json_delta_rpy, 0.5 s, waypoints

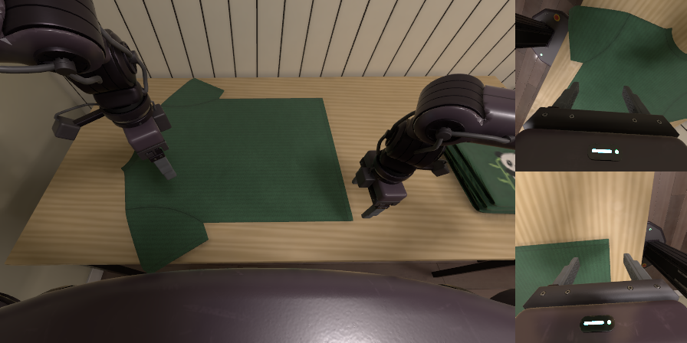R 353 -262 114, 0 0 -100, -100 -1 0, 83. L 387 199 236, 0 -1 -100, 85 53 -1, 82. Base. Head 0 58. Camera 123 -1 605, 53 0 -85, 0 -100 0

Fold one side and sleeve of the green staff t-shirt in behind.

{"right": {"position": {"x": -0.4, "y": 0.6, "z": -16.0}, "rotation": {"roll": -0.4, "pitch": -0.3, "yaw": 0.0}, "grip": 0.68}, "left": {"position": {"x": -35.1, "y": 37.5, "z": -35.3}, "rotation": {"roll": 0.3, "pitch": 0.1, "yaw": -22.8}, "grip": 0.66}, "head": {"pan": -0.1, "tilt": -0.1}}
